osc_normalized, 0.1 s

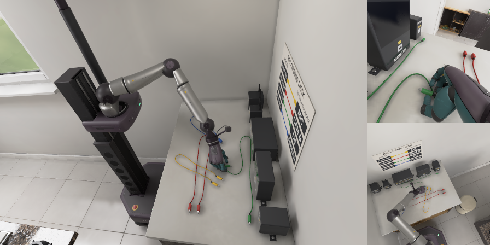R 655 -159 5, 42 -2 -91, -4 -100 0, 12, tips 17 28 107, 17 67 108, 7 44 74, -10 40 66, -21 39 60. Base. Camera 692 -762 911, -24 70 -68, 97 16 -18

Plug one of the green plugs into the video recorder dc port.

[0.003, 0.006, -0.006, 0.000, 0.000, 0.000, 0.74, 0.000, 0.000, 0.000, 0.000, 0.000, 0.000, 0.000, 0.000, 0.000, 0.000, 0.000, 0.000, 0.000, 0.000, 0.000, 0.000, 0.000, 0.000]
